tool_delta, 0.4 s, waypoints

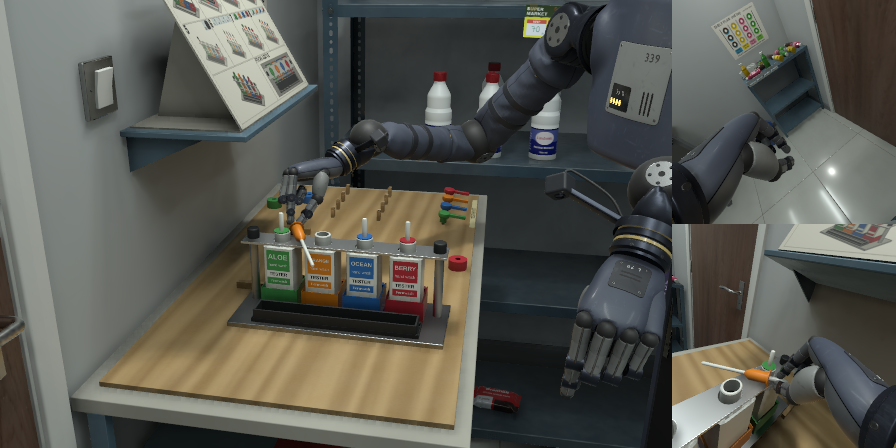R -78 447 1217, -26 83 -50, -89 -41 -21, 0, tips 15 36 124, 16 53 126, 6 43 68, -10 40 60, -21 40 54. L 235 408 624, -25 97 -3, 43 14 89, 0, tips 15 -37 124, 17 -57 126, 6 -44 74, -10 -40 66, -21 -39 60. Base. Camera 610, 0 35 94, 100 1 0

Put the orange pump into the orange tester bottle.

R509508487507473490500t502512496i502489496m500500497r500501497l500500498 L500500500500500500501t500500500i500500500m500500500l501500500
